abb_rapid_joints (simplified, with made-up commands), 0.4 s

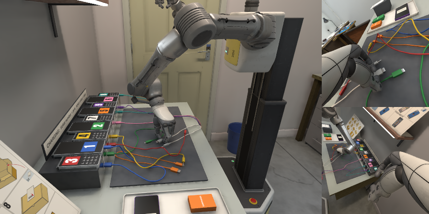R joints 81 68 -27 102 -72 93 -160, 477 -170 519, -13 12 -98, 72 69 0, 12, tips 16 31 122, 18 71 124, 7 47 80, -11 44 71. L joints 86 57 -122 89 -90 82 -5, 501 404 10, 2 9 -100, 59 -81 -6, 2, tips 17 -37 123, 19 -63 123, 7 -47 72, -11 -45 64. Torso joints 770. Base. Camera 516 1117 487, -1 -91 -41, -100 1 0
T_ROB_R: MoveAbsJ [80.6,68.1,-27.4,101.8,-71.9,92.9,-160.1], v10, fine, tool0;
T_ROB_R: g_MoveTo 12.4;
T_ROB_R: Set_thumb [16.4,30.8,122.2];
T_ROB_R: Set_index [17.9,71.4,123.9];
T_ROB_R: Set_middle [7.1,47.3,80.0];
T_ROB_R: Set_ring [-10.7,43.7,70.8];
T_ROB_L: MoveAbsJ [85.5,56.8,-121.9,89.4,-89.5,82.2,-5.2], v10, fine, tool0;
T_ROB_L: g_MoveTo 1.6;
T_ROB_L: Set_thumb [17.4,-37.0,122.7];
T_ROB_L: Set_index [18.7,-62.9,123.4];
T_ROB_L: Set_middle [6.7,-46.8,71.7];
T_ROB_L: Set_ring [-11.0,-44.9,63.7];
Set_torso [769.9];
Set_base [0.0,0.0,0.0];

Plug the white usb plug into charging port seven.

T_ROB_R: g_MoveTo 11.9;
T_ROB_R: Set_thumb [16.5,30.1,122.2];
T_ROB_R: Set_index [17.9,71.3,123.8];
T_ROB_R: Set_middle [7.1,47.0,79.6];
T_ROB_R: Set_ring [-10.8,43.9,70.6];
T_ROB_L: MoveAbsJ [87.6,58.5,-121.6,91.3,-89.0,83.9,-5.5], v60, fine, tool0;
T_ROB_L: g_MoveTo 0.0;
T_ROB_L: Set_thumb [20.4,-63.0,110.7];
T_ROB_L: Set_index [23.9,-40.2,110.3];
T_ROB_L: Set_middle [6.7,-47.8,67.8];
T_ROB_L: Set_ring [-11.0,-46.4,59.7];
Set_base [0.1,0.0,0.0];
